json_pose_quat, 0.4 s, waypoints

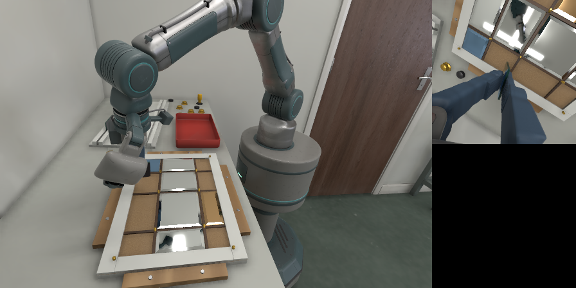R 535 352 84, 5 -22 -97, -22 95 -23, 3. Base. Camera 440 808 405, -17 -86 -48, -99 15 8
{"arm": {"position": [0.535, 0.352, 0.084], "rotation": [0.012, -0.111, 0.987, -0.115], "gripper": 0.003}, "base": [0.000, 0.000, 0.000]}

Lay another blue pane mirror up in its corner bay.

{"arm": {"position": [0.521, 0.469, 0.077], "rotation": [0.002, -0.024, 0.992, -0.126], "gripper": 0.000}, "base": [0.001, 0.000, 0.000]}
